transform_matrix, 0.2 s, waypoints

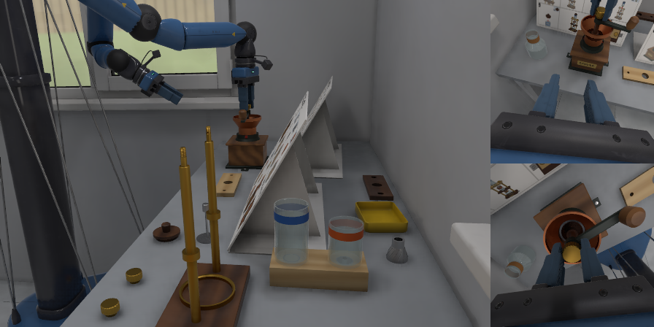R 546 176 198, 0 0 -100, -35 -94 0, 27. L 306 193 223, 80 17 -58, 14 -98 -10, 38. Base. Camera 765 -1145 397, -16 94 -28, 99 16 -3
right matrix: 0.938 -0.347 -0.004 0.546 -0.347 -0.938 0.000 0.176 -0.003 0.002 -1.000 0.198; gripper: 0.027
left matrix: 0.586 0.141 0.798 0.306 -0.001 -0.985 0.174 0.193 0.810 -0.103 -0.577 0.223; gripper: 0.038
base: 0.000 0.000 0.000

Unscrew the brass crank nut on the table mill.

right matrix: 0.991 0.134 -0.003 0.547 0.134 -0.991 -0.002 0.176 -0.003 0.002 -1.000 0.198; gripper: 0.037
left matrix: 0.585 0.141 0.798 0.305 -0.001 -0.985 0.175 0.193 0.811 -0.103 -0.576 0.223
